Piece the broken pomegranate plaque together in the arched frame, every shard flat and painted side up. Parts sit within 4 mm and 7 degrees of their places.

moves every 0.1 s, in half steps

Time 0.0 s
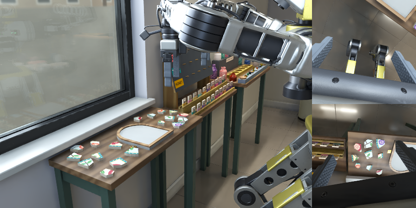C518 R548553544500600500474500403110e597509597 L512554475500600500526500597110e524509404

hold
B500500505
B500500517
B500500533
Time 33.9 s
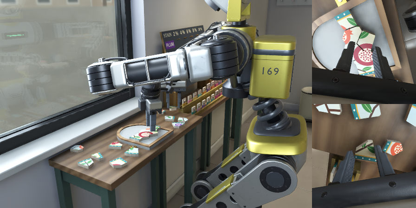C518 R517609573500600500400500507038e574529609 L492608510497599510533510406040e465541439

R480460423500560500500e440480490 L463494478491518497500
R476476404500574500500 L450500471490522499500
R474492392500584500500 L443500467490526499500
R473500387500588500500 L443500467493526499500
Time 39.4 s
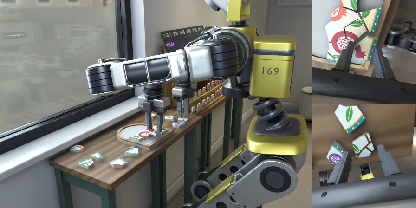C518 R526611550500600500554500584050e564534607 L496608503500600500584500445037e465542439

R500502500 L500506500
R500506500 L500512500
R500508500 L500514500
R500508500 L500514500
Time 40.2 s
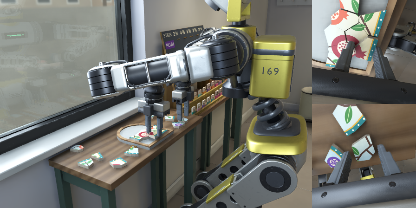C518 R526614550500600500554500584050e563536607 L495612504498600501584502445037e465544440

R500508500 L499502501504500507500
R500510500 L500504500504500507500
R500508500 L500504500506500508500
R500506500 L501504499504500507500
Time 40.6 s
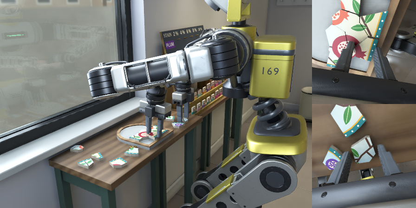C518 R526616550500600500554500584050e563537607 L495613504492600505583509445037e465545439

hold
L501502499501500501500
L500500500
hold
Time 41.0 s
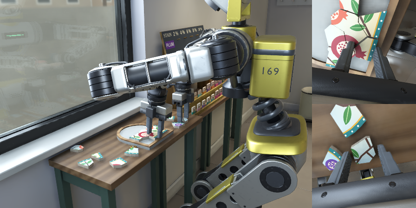C518 R526616550500600500554500584050e563537607 L495613504491599506583511445037e465545439

R500500500500502500485 L500500500500500500510
L500500500500500500504
R500500500500500500500
hold
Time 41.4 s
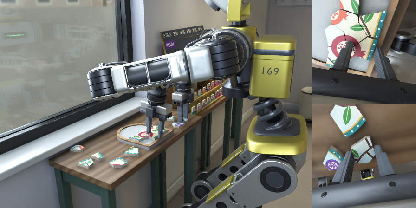C518 R526616550500600500555500584039e563537607 L495613504491599506583511445041e466545439

hold
R500490500500500500495 L500492500
R500478500 L500484500
R496468499500492500500 L494476497500496500500
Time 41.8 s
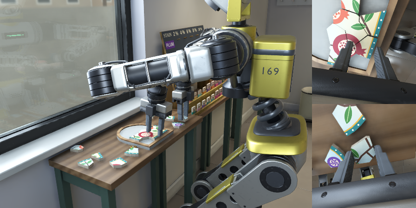C518 R526613550500600500554500584038e564536607 L495611504491599506583511446041e465544439

R490460493500482500500 L487470496499490499506
R477456486500462500500 L470478493499476499500
R464458477500440500500e453466488 L453492488497464497500
R451472470500420500500 L437500484497454494500e498492470
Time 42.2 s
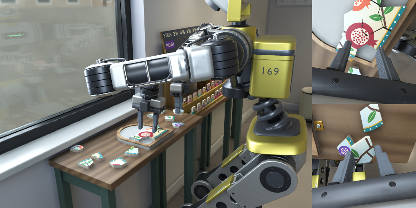C518 R520604546500600500521500598038e558531606 L487607502492600502593508464047e465542435

R444490466500408500500 L428500480498446493500
R441498463500402500500 L423500479500442494500
R440500461500400500500 L425502480500440494500
R440500461500398500500 L423500482501440493500
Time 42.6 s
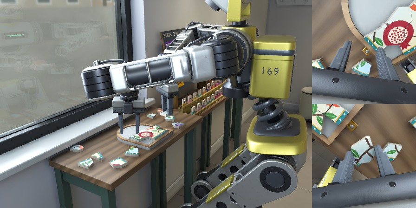C518 R507604538500600500449500586038e543528598 L471607498497600500600503508047e465541428

R441500463500398500500 L423500482501442493500
R441500463499400501500e447494457 L423500482501442496500
R441500463499400501500 L423500482500442500500
R441500463500398500500 L423500482500442500500
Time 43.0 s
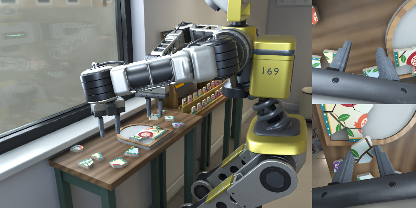C518 R494604529500600500404500527038e532528589 L454607494500600500586500550047e465542423

R441500463500398500500 L423502482500442500500e500496497
R441504463500400500500 L422506480500442500500e499496504
R441510463500400500500 L422508483500444500500
R447512466500408500500 L429512484499448501500
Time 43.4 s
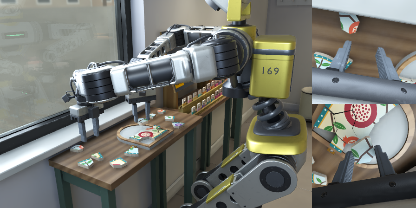C518 R481606521501600500411501454038e522529578 L437609489501600500557500582047e465542424

R453512471499420501500 L440514487499454501500
R467512479499442501500 L457512489501468501500
R481510488500466500500 L473510493501482501500
R491504494500484500500 L489506497
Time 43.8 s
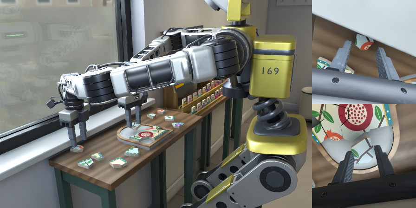C518 R475608517500600500434500425038e518532571 L428611487501600500538500593047e465543427

L497502500499498501500
hold
R501500501 L500500500500500500500
hold
hold
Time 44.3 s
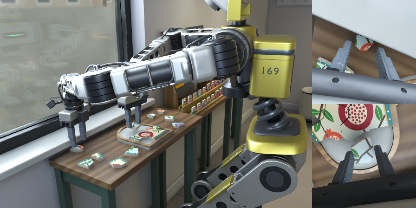C518 R475608517500600500435500424038e518532571 L428611487500600500538500593047e465543427

R500506500501498501500 L507504496
R500514500 L513508493
R501516499 L508512494
R501514499 L500512500
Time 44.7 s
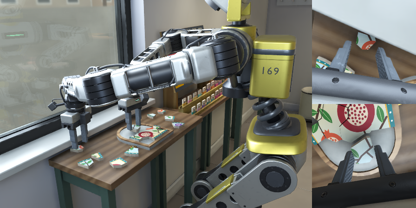C518 R475611517500600500435500424038e518533571 L430613486500600500538500593047e466544425

R501512499 L493510504
R503510497 L490510507
R503508497 L494512506
R503508500 L499512501
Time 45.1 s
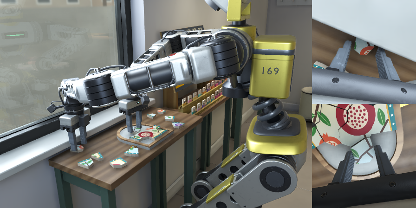C518 R476613516500600500435500424038e517535570 L428616487500600500538500593047e466545428

R501506501 L500508500
L500504500
R500502500
hold
hold
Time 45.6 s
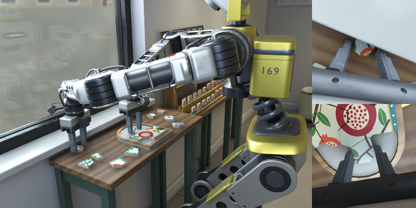C518 R476614516500600500435500424038e518535570 L428617487500600500538500593047e466546428

R500500500500500500510 L500500500500500500485
R500500500500500500505
hold
hold
R500498500 L501500499500500500495
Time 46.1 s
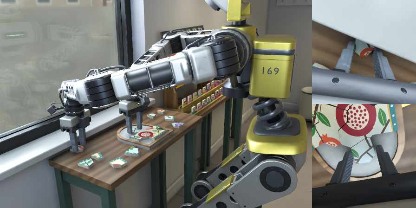C518 R476614516500600500435500424043e518535570 L428617487500600500538500593035e466546428

R500492500 L508498494
R501482501500502500500 L515494490
R504470510500508500500 L511484491
R510466524500516500505 L506474500
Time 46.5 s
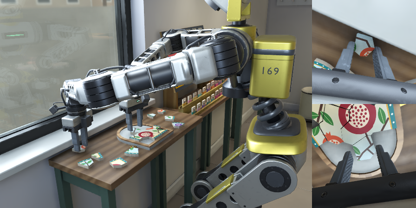C518 R476610517500600500433500425043e518533572 L431615486500600500538500593035e466545425

R522478549500534500500 L510466507500502500500e496478496
R534492574500552500500 L520460514500504500500
R541500598500566500500e561486578 L543458530500506500500
R549500611499574499500e575486581 L564462548500510500500
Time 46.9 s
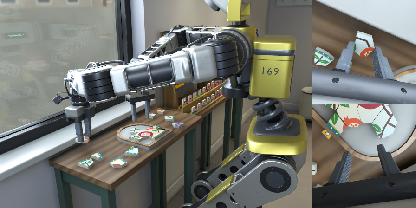C518 R483607533500600500411500454048e527530585 L436607489500600500540500592035e465541424

R550500615500578500500 L583478561500516500500
R550502615500580500500 L594492566500518500500
R550504615500580500500 L600500569500518500500
R550506615501578499500 L599500570501516499500
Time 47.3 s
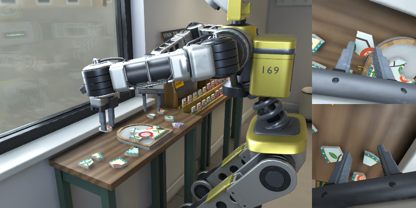C518 R494607558499600500401499513048e548529601 L455604504499600500551501586035e465541432

R546512602501570499500 L599504570501516499500
R540516586500558500500 L597506569500518500500e507504573
R526516559500540500500e541502515 L589512561499516499500
R515512534501522499500 L574514552500512500500
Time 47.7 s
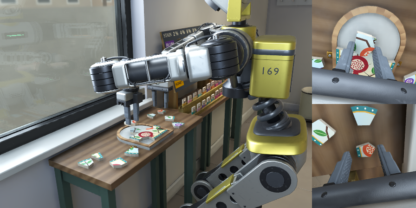C518 R502610577500600500416500554048e563530607 L476605518500600499562501579035e466543447

R504506513501510499500 L550516535501508499500
R501502504 L529512519501506499500
L511506508
L503502503
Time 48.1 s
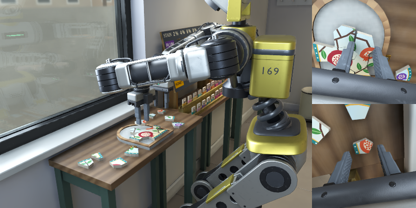C518 R503611579500600500418500558048e564530607 L484608524500600500565500576035e468545454

hold
hold
R500506500 L500506500
R500510500 L499514499
R500512500 L500516497499500501500
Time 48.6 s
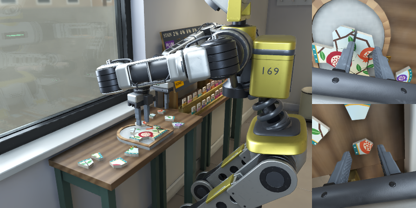C518 R503612579500600500418500558048e563530607 L484609524500600500565500576035e468546454

R500512500 L500514497497500503500
R500512500 L501512496496500504500
R500512500 L500510494494500506500
R500512500 L501506496493500507500
